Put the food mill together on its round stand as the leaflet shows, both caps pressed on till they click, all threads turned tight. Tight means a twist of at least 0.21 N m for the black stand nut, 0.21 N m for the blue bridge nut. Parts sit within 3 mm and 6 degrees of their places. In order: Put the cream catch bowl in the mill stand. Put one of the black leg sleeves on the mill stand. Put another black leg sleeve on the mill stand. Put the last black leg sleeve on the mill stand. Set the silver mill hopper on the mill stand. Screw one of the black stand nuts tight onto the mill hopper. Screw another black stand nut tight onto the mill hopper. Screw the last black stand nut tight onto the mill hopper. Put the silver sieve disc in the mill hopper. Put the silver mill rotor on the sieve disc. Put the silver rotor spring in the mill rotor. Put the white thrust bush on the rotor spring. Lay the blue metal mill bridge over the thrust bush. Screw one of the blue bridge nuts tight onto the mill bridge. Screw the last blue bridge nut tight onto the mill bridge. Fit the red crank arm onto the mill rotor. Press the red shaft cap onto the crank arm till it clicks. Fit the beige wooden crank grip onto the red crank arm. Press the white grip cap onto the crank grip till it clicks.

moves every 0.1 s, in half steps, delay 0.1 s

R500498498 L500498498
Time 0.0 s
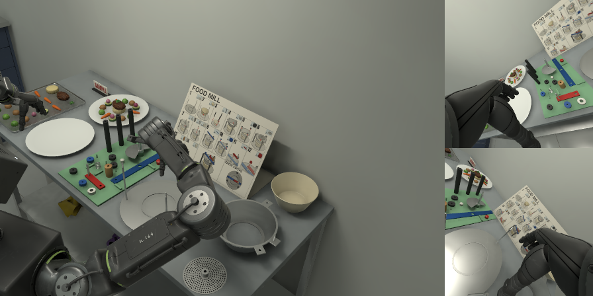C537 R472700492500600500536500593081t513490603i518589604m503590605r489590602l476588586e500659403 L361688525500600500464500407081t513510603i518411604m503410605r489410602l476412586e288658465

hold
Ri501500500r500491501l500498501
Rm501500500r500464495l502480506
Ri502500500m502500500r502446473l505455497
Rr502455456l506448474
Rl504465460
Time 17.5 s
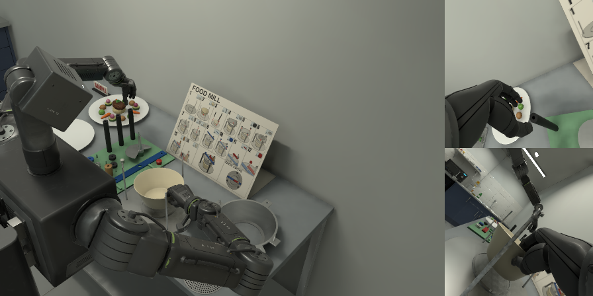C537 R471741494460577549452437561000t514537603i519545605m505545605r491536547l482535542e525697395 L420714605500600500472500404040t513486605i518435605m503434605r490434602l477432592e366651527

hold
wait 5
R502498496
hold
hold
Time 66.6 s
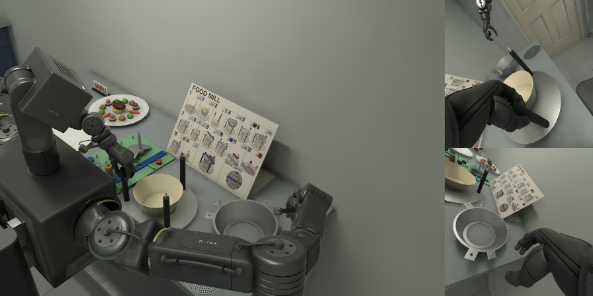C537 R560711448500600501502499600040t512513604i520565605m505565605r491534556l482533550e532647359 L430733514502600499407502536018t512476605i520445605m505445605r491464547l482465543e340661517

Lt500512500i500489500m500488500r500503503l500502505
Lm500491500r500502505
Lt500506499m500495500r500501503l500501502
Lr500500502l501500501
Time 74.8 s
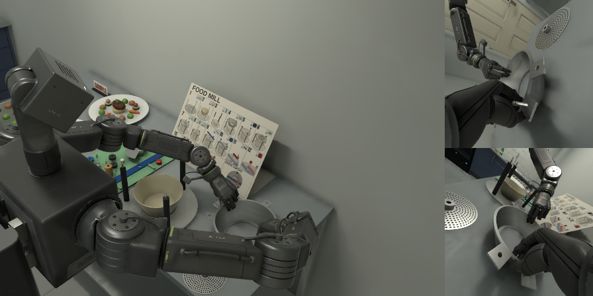C537 R546749460492600505443491582000t512534604i520545605m505547604r491534555l482533549e536671383 L520749499536592513447509584000t514467604i522454605m505456605r492466554l482467549e423687510

R498486498t510545459l501500498 L496488500t508453457m497527479l501499498
R496472498m499475482r500500498l501500498 L496472500t508454458r500500498
R490444501m498475482r500500498 L490444503r500500498l500500498e494460521
R480420504r500500498l500500498 L481420506r500500498l500500498
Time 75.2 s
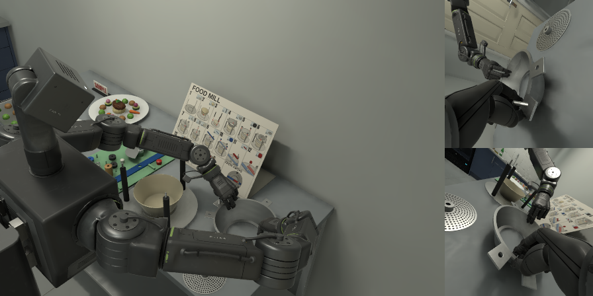C537 R546746460491599506443490582000t513534603i520544605m505547604r492534552l483533547e536669382 L519746499537592512447510584000t515466604i520454604m505455605r492466552l482466547e422685511

R463402510 L463402512
R444394518r500500498l500500498 L444394520i494526484r500500498l500500498
R427396526498500498500 L427394528
R415402532 L413400534e419430551
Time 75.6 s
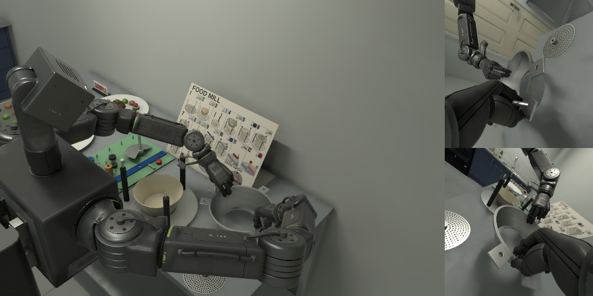C537 R539730463492599506443490582000t513534603i520544605m505546604r492534551l482533545e536660378 L513731502537592512447510584000t515466604i520454605m505455605r492466550l482467545e413675519

R405410535t510545459r500500498l500501499 L404410537r500499498l500499499e413434546
R400418538e498446518 L398418538500496502500
R394426538498498500500e497446527 L394426540
R392430540e495442541 L390430541
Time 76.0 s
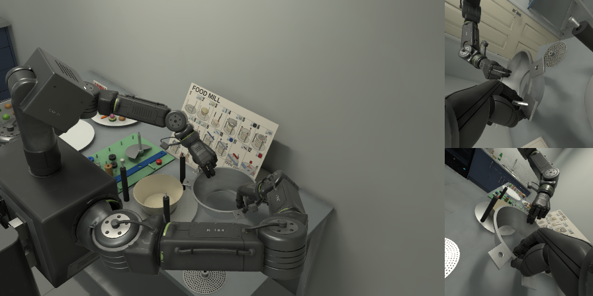C537 R524717469491599506443490581000t513534603i520544605m505546604r492535550l482534544e536652379 L497717508538592512447511584000t515466604i520454605m506455605r492465548l482466544e397666526

R388438541r500500498l500501499e493444547 L386436543502498504500t507455459r500499499l500499499
R386444541498500498500 L384442543
R384450543 L382450545
R382458544m498476483r500501498 L380458546
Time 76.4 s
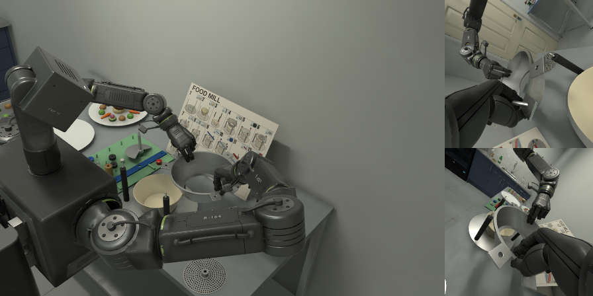C537 R506708476491599506442490581000t513534603i520544605m505546604r492535549l482535543e535643386 L480708515537592512446510584000t515466604i520454605m506455605r492465547l482465543e379661529

R378466544 L378466546
R378478544 L376478546
R378494544 L378494546502496502500
R384514541 L382512544
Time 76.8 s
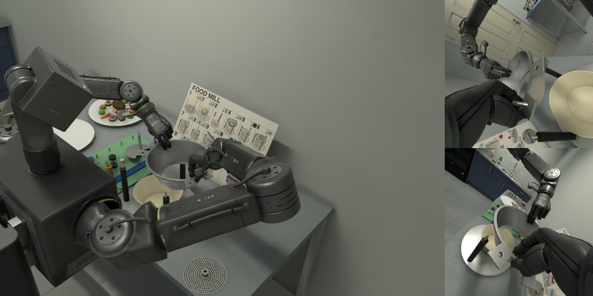C537 R487704484491599506442490581000t513534603i520544605m505546604r492536548l482535543e530633399 L461704522537592512446511584000t515466604i520454605m506455605r492465547l482465543e361661526

R403536535 L402536537
R426556524e443470599 L425554527e447508480
R455560515e453484580 L453560515
R478556504e463494561 L475556507
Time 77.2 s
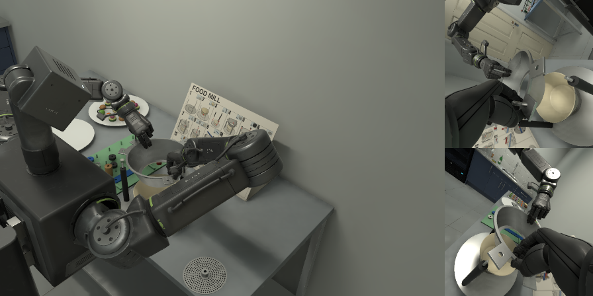C537 R474711489491599506442490581000t513534603i520544605m505546604r492536548l482535543e522628415 L447711528538592512446511583000t515466604i520454605m506455605r492465547l482465543e350663522

R494542501e478502539 L490540501
R500530496e487504526 L496528498t506455459i494525485m496528478r499499500
R500516496e492504517 L498514498
R500510496e493502513 L498508498
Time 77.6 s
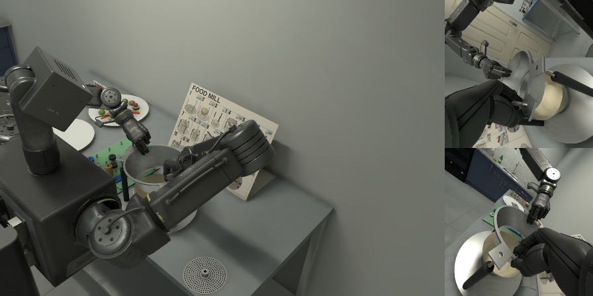C537 R473717490491599506442490581000t513534603i520544605m505546604r492536548l482535543e519628420 L446717528537592512446511583000t515466604i520454605m506455605r491464547l482465543e350664522

Re495502509
hold
R502498496498500498500
R502498496
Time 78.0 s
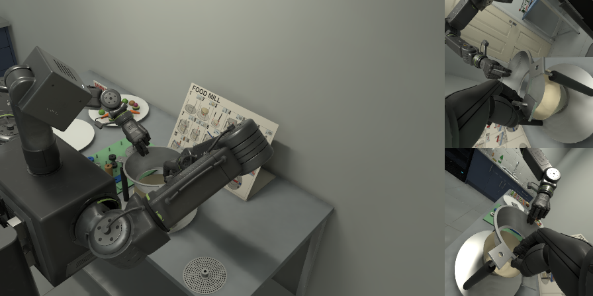C537 R472718490491599506442490581000t513534603i520544605m505546604r492536548l482535543e519628420 L446718528537592512446511583000t515466604i520454605m506455605r491464547l481465543e350664522

hold
hold
R502500496 L500498498
R502502496500500496500 L502500498504498502500
R504504496 L502504496
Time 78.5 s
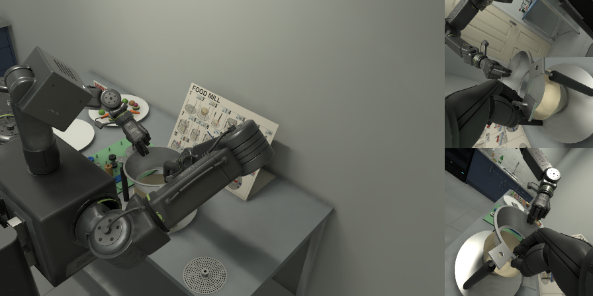C537 R473718490491599506442490581000t513534603i520544605m505546604r492536548l482535543e519628420 L446718528537592512445511583000t515466604i520454605m506455605r491464547l481465543e350664522

R504506496 L502504496
R504506496500500496500 L502506496506498499500
R504506496 L502504496
R503508494500500496500 L502506496
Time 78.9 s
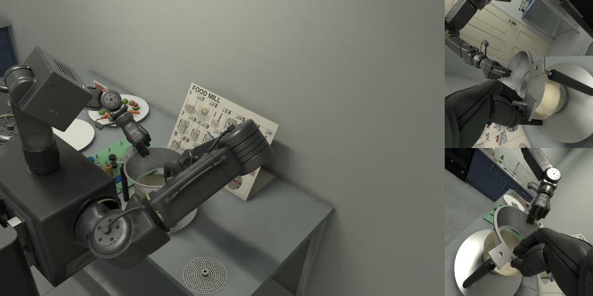C537 R473719490492599507442490580000t513534603i520544605m505546604r492536548l482535543e519628421 L446719528538592513445510583000t515466604i520454605m506455605r491464547l481465543e350665522

R501510494 L500508498t505455460
R501512494 L500510498
R500512496 L500512498
R502512496 L500512498
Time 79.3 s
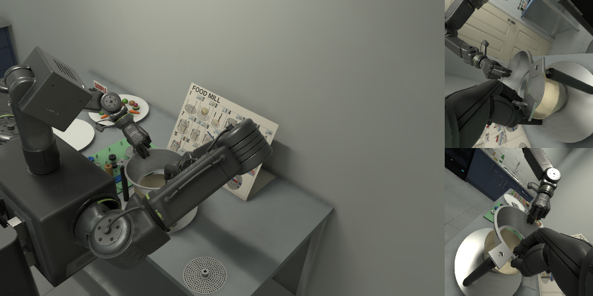C537 R473721490493599508441489580000t513534603i520544605m505546604r492536548l482535543e518629422 L446721528538591514445510583000t514466604i520454605m506455605r491464547l481465543e350665522

R500512496 L500512498
R502512496 L500510498
R500512496 L498510498
R502512496 L498512498
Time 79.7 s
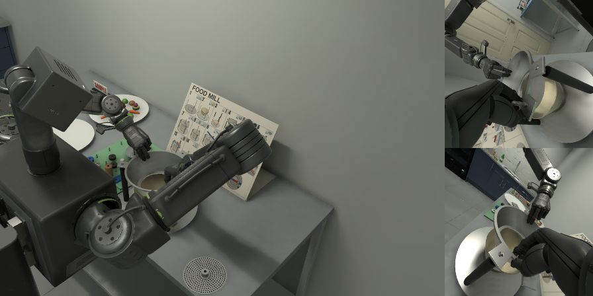C537 R473723490492599508441489580000t513534603i520544605m505546604r492536548l482535543e518630423 L446723528538591514445510583000t514466604i520454605m506455605r491464547l481465543e350666522

R500512496 L498512498
R502512496 L500512498
R501512494 L500512498
R501510494 L500508498
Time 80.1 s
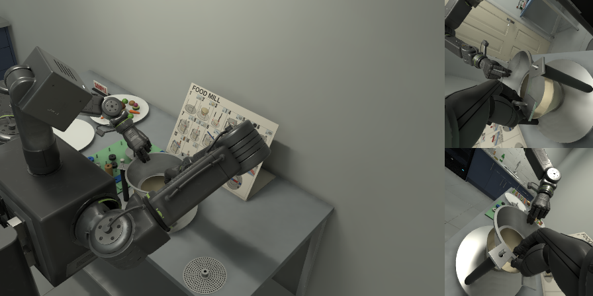C537 R473726490492599508441489580000t513534603i520544605m505546604r492536548l482535543e518631424 L446725528538591514445510583000t514466604i520454605m506455605r491464547l481465543e351667522

hold
R500498496500500500500 L500496498500500500500
L500496498502500502500
hold
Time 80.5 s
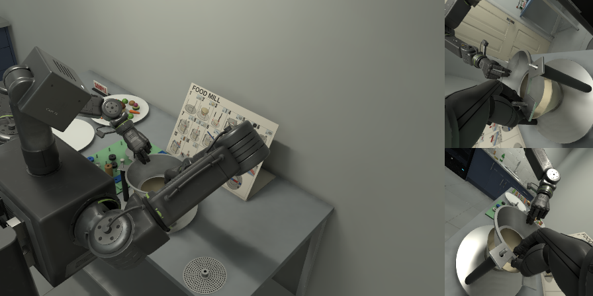C537 R473726490492599508441489580000t513534603i520544605m505546604r492536547l482535543e519632424 L446726528539591513446511583000t514466604i520454605m506455605r491464547l481465543e351668522

R500498496498500498500
hold
hold
R502492496498500496500 L500492498504498502500
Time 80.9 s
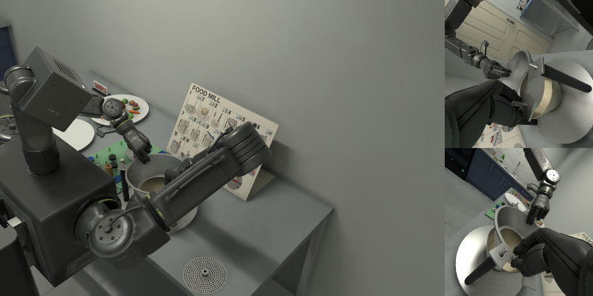C537 R473726490492599508441489580000t513534603i520544605m505546604r492536547l482535543e518632424 L446726528539591514446511583000t514466604i520454605m506455605r491464547l481465543e351667522

R502486496 L500486498
R500478496 L500476498
R500470496 L500470498
R500468496 L500468498
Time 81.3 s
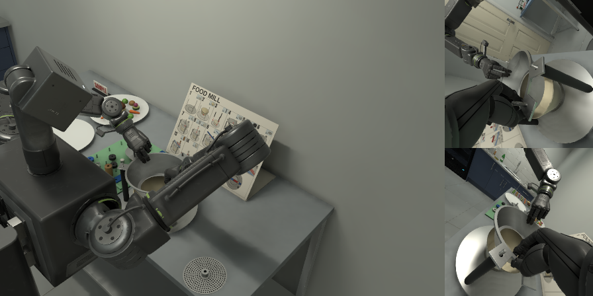C537 R473724490493599508441489580000t513534603i520544605m505546604r492536547l482535543e518630423 L446724528539591514446510583000t514466604i520454605m506455605r491464547l481465543e350667522

R500472496 L500472496
R500478496 L500478496
R500484496 L500484498t504455461i494524485m496528477
hold
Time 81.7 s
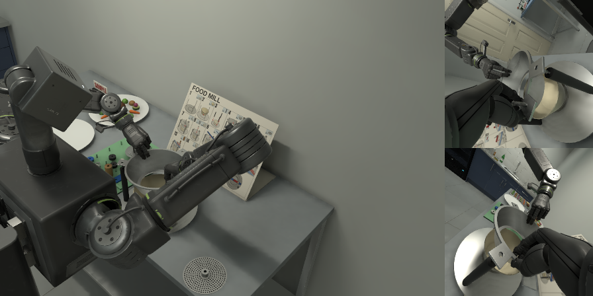C537 R473720490493599508441489580000t513534603i520544605m505546604r492536547l482535543e518628421 L446720528539591514445510583000t514466604i520454605m506455605r491464547l481465543e350666522

hold
hold
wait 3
R499500494 L500498496504498504500
R499504494 L498500496
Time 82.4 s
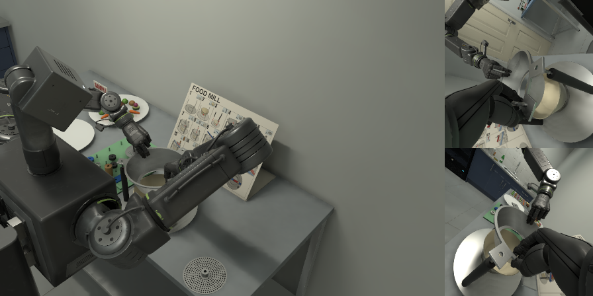C537 R473719490493599508441489580000t513534603i520544605m505546604r492536547l482535543e518628421 L446720528539591514445510583000t514466604i520454605m506455605r491464547l481465543e350665522

R499506494 L498504496
R500510496 L498508498
R500510496 L500510498
R500512496 L500512498
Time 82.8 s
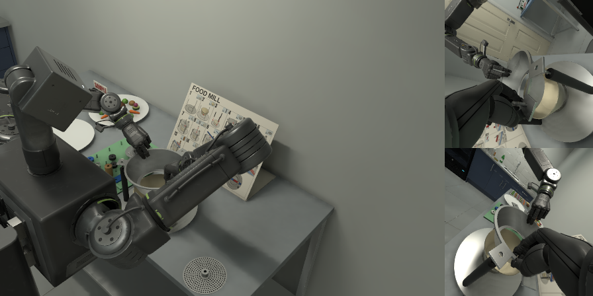C537 R473721490493599508441489580000t513534603i520544605m505546604r492536547l482535543e518629422 L446721528538591515445509583000t514466604i520454605m506455605r491464547l481465543e350666522

R502512496 L500512498
R502512496 L500512498
R500512496 L500510498
R499512494t510545460i492471481m498475482 L498510498
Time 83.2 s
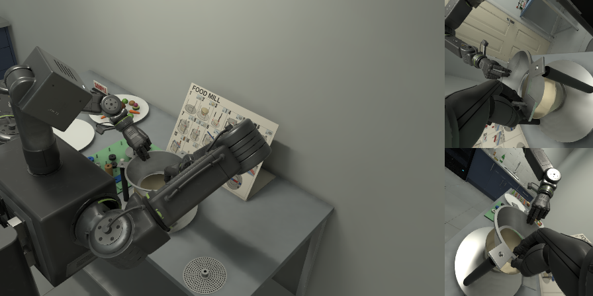C537 R473723490493599508441489580000t513534603i520544605m505546604r492536547l482535543e518630423 L446723528538591515445510583000t514466604i520454605m506455605r491464547l481465543e350667522

R499512494 L498512498
R500512496 L498512498
R502512496 L500512498
R502512496 L500510498
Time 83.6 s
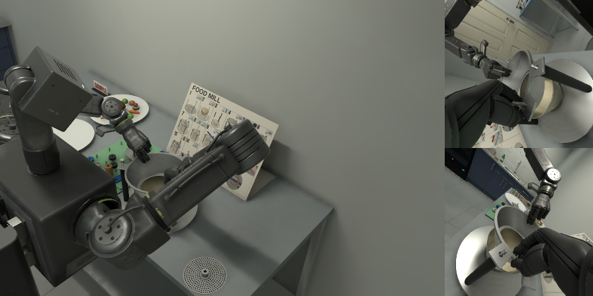C537 R473726490493599508441489580000t513534603i520544605m505546604r492536547l482535543e518631424 L446725528538591515445510583000t514466604i520454605m506455605r491464547l481465543e350668522

L500506498
hold
hold
R500498496500500500500
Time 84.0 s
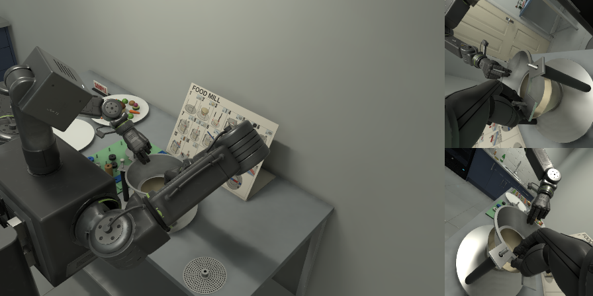C537 R473726490493599508441489580000t513534603i520544605m505546604r492536547l482535543e518632424 L446726528538591515445509583000t514466604i520454605m506455605r491464547l481465543e351668522

hold
L500500498
hold
Rt508542468i493475484m498479485 Lt502458468i495521489m497525481
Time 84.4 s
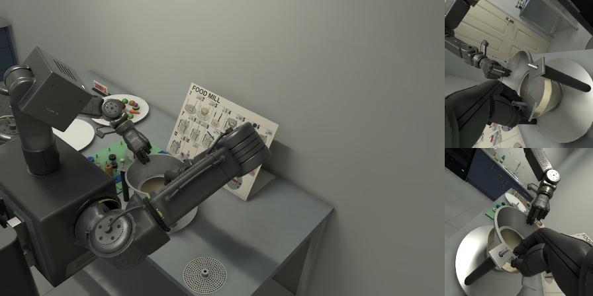C537 R473726490492599509441488580000t513534603i520544605m505546604r492536547l482535543e518632424 L446726528538591515445509583000t514466604i520454605m505455605r491464547l481465543e351668522

Rt503521491i497489495m499490495 Lt498480490i498509496m499512493
Rt500499500i500501500m500501500 Lt500501500i500499500m500499500
Rt500499500i500501500 Lt501501500i500499500
Rt501498500i500501500m501502500 Lt502501500i500498500m503498500
Ri500501500m500502500 L500500498t501501500i500498500m501498500
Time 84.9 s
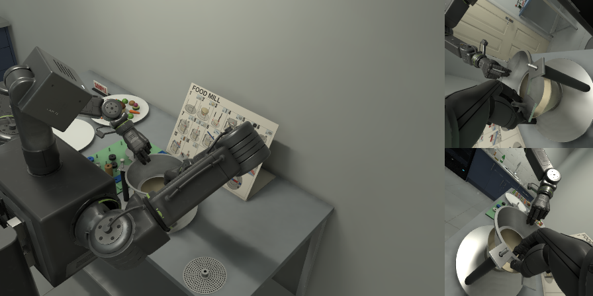C537 R473726490493599509441489580003t513531604i520547606m505548605r492536547l482535543e518632424 L446727528537591516445508583004t514468604i520451605m505454605r491464547l481465543e351668522

Rt500496500i500504500m500504500 Lt500504500i500496500m500495500
Rt500490500i500512499m500510500r500498502l500499503 L500500498502500500500t499510500i500489500m500488500r500500503l500500502
Rt500488500i500516498m500512500r500498503 Lt499515501i500483500m500484500r500502505l500502504
Ri500511499m500509500r500498506l500499505 Lt499514501i500487500m500487500r500501503l501503504
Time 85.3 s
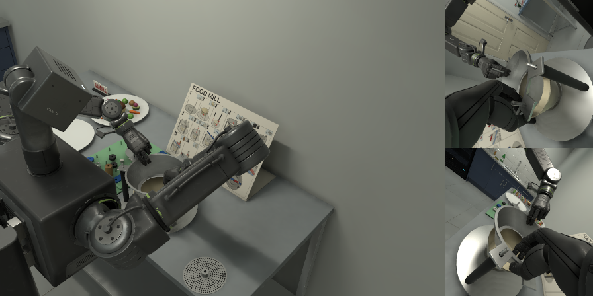C537 R473726490493599508441489580020t513523604i520556605m505556605r492535549l482534545e518632424 L446727528537591516445508583022t513477604i520441605m505443605r491464549l481465545e351668522

Ri500504500r500499506 Lt499509500i500494500r500502505l501502504
Rt500498501i500500501r500500506l501499503 Ll500500502
Rr500500502l501499502 Li500501500r500501504l500499502
Rr500500501l500500501 Ll500500501
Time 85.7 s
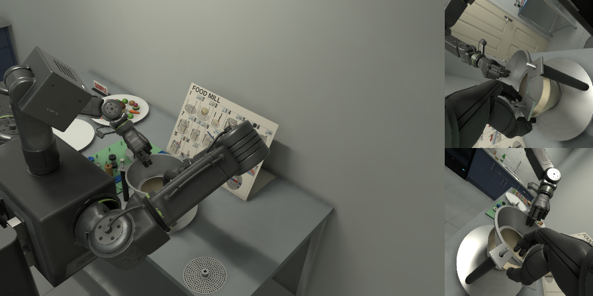C537 R473726490493599508441489580030t513518605i520561605m505561605r492534555l482533549e518632424 L446727528537591516445508583037t513485604i520435605m505436605r491466555l482467549e351668522

Rl500500501 Ll501500501
R500492496 L500490496
R500482496500502498500 L500478496l501500501
R505458493500504498500 L503464506498498502500
R511434491498506498500 L504452520496494504500
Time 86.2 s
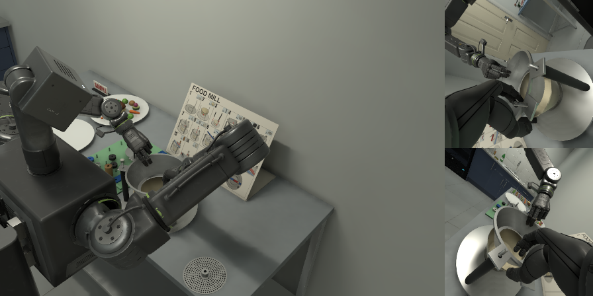C537 R474724489493599508442489580030t513518605i520561605m505561605r492534555l482533550e517629424 L446724529537591516445508583037t513485604i520436605m505436605r491466556l482467550e350667522

R534416480498510498500 L494448537495490509500
R563408467498516500500e522450411 L479450549493486513500
R597412451498522498500e533458386 L447462550490480517500
R622420438496526498500e538470369 L417476548486474522500
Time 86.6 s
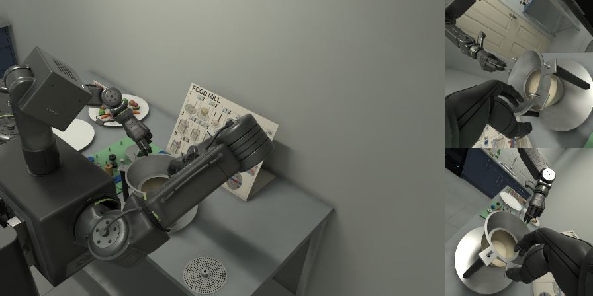C537 R482711486495600508448491585030t513518605i520561605m505561605r492534555l482533550e520620411 L443717536531594515439507579037t513485604i520436605m505436605r491466556l482467550e350664522

R637434428494530499500e537484361 L387498535483468526500
R647446425494532499500e536506357 L370518523479464531500
R652458422494534499500e536528359 L370538511479464531500
R656466422494536497500e533546363 L382552503481466528500
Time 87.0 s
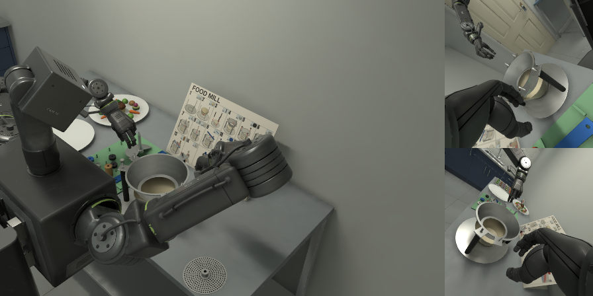C537 R504701474496600506463493593030t513518605i520561605m505561605r492534555l482533550e526620388 L424719541514599509424505565037t513485604i520436605m505436605r491466556l482467550e339662517

R660476422494536497500e530562372 L405560499485470524500
R662484419494536497500e525578380 L431562498488476519500
R662492421494536497500e522594395 L457554497492484515500
R662500419494534497500e516600410 L477542497495490511500
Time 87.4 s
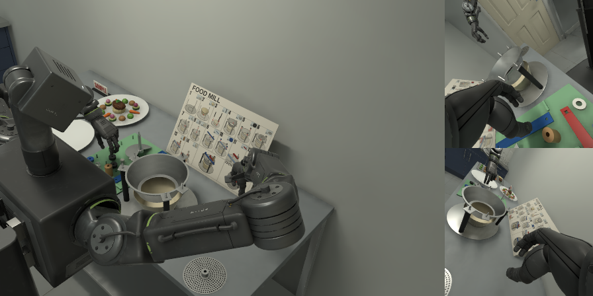C537 R529697463498600504481496598030t513518605i520561605m505561605r492534555l482533550e530631368 L410728541502600503415500553037t513485604i520436605m505436605r491466556l482467550e334663513

R652512424493532495500e510592430 L490526497
R639520428494528497500e507580453
R614528441494524497500e505562471
R589534452496518496500e504548485
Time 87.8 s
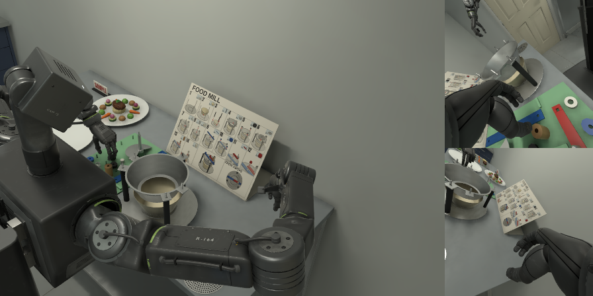C537 R552699452499600501497499600030t513518605i520561605m505561605r492534555l482533550e531645358 L409732540499600502414498551037t513485604i520436605m505436605r491466556l482467550e334663513

R559536467e504528496
R534532480498508498500e502514500
R515522490e502506504
hold
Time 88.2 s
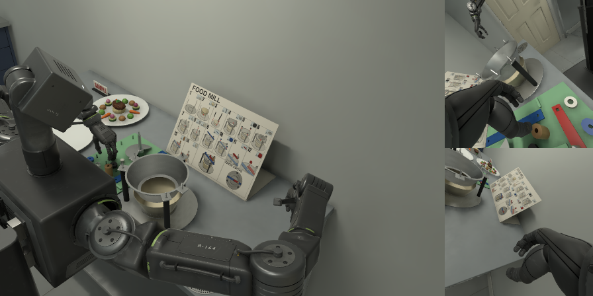C537 R560705448500600500502500600030t513518605i520561605m505561605r492534555l482533550e532649357 L409732540499600502414498551037t513485604i520436605m505436605r491466556l482467550e334663513

hold
R500500498
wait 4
R500498496 L502500498
hold
hold
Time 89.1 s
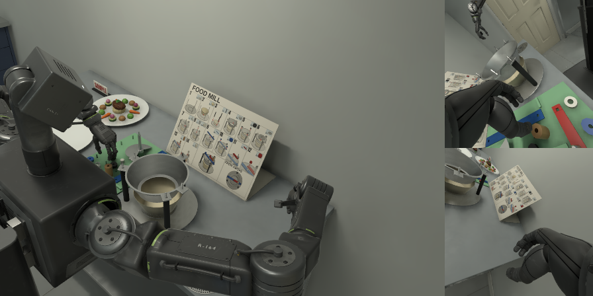C537 R560705447500600499503501600030t513518605i520561605m505561605r492534555l482533550e532649357 L409732540499600502414498551037t513485604i520436605m505436605r491466556l482467550e335663513

R500500498
hold
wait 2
B499502500
B494511500
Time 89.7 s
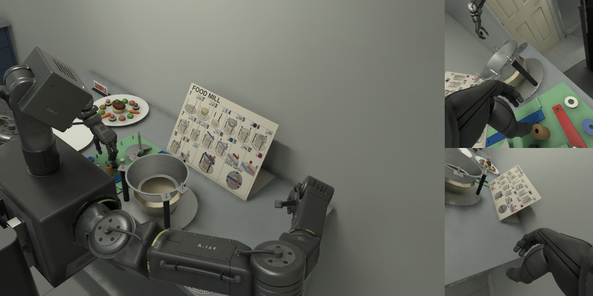C537 R560706447500600499503501600030t513518605i520561605m505561605r492534555l482533550e531649357 L409732540499600502414498551037t513485604i520436605m505436605r491466556l482467550e334663513

B486524500
R490494499500500498500 B478537500
B473545500
L486500502 B472549500
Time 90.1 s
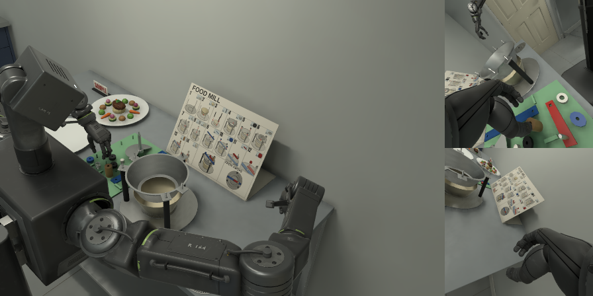C537 R549706449500600499503501600030t513518605i520561605m505561605r492534555l482533550e516649360 L398732542498600502414498551037t513485604i520436605m505436605r491466556l482467550e319663516

B473546500
B478537500
B486524500
B494511500
